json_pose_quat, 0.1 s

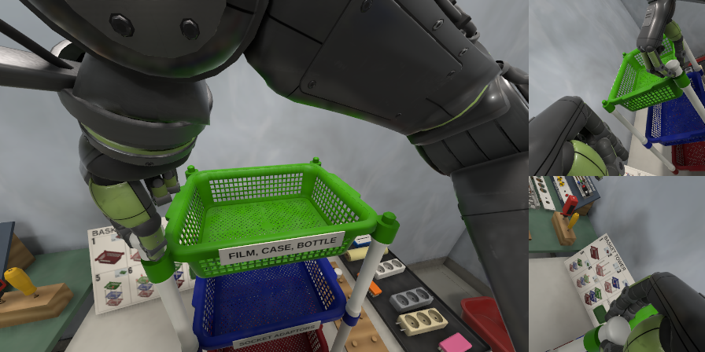R 268 105 576, 4 1 -100, 71 71 3, 18, tips 15 30 124, 24 62 125, 6 63 125, -10 42 56, -22 41 51. L 295 336 636, 15 -26 -95, -49 82 -30, 0, tips 21 -44 80, 17 -48 124, 6 -44 75, -10 -40 66, -22 -39 59. Base. Head -6 26. Camera 113 -6 724, 89 -10 -44, -10 -99 0
{"right": {"position": [0.268, 0.105, 0.576], "rotation": [0.018, 0.383, 0.924, 0.011], "gripper": 0.018, "thumb": [0.015, 0.030, 0.124], "index": [0.024, 0.062, 0.125], "middle": [0.006, 0.063, 0.125], "ring": [-0.010, 0.042, 0.056], "little": [-0.022, 0.041, 0.051]}, "left": {"position": [0.295, 0.336, 0.636], "rotation": [0.038, -0.261, 0.953, -0.148], "gripper": 0.000, "thumb": [0.021, -0.044, 0.080], "index": [0.017, -0.048, 0.124], "middle": [0.006, -0.044, 0.075], "ring": [-0.010, -0.040, 0.066], "little": [-0.022, -0.039, 0.059]}, "base": [0.000, 0.000, 0.000], "head": [-0.105, 0.455]}

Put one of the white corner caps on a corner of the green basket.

{"right": {"position": [0.268, 0.105, 0.570], "gripper": 0.003, "thumb": [0.017, 0.046, 0.119], "index": [0.023, 0.054, 0.122], "middle": [0.006, 0.054, 0.122], "ring": [-0.010, 0.043, 0.056]}, "left": {"thumb": [0.022, -0.045, 0.081], "index": [0.017, -0.047, 0.124], "middle": [0.006, -0.044, 0.074], "little": [-0.022, -0.038, 0.060]}}
